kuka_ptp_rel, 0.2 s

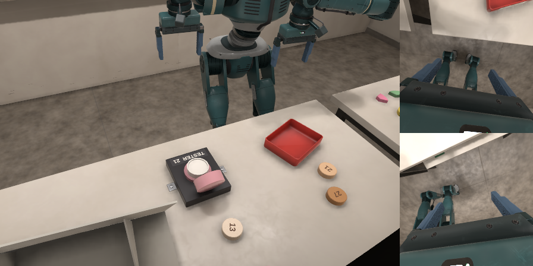R joints 15 126 -11 127 122 -75 24, 296 -378 213, 0 0 -100, 0 -100 0, 110. L joints 93 14 -81 108 -84 99 -86, 352 -11 167, 0 0 -100, 0 -100 0, 110. Torso joints 384. Base. Camera 1084 -576 633, -69 24 -68, 30 95 3

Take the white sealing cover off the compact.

R: PTP_REL {A1 0.01, A2 -0.13, A3 -0.24, A4 -0.18, A5 -0.08, A6 0.00, A7 -0.23}
L: PTP_REL {A1 0.01, A2 -0.25, A3 -0.07, A4 -0.29, A5 -0.01, A6 0.04, A7 -0.05}
SET_base({forward 3.2, left -5.1, turn_left -0.32})
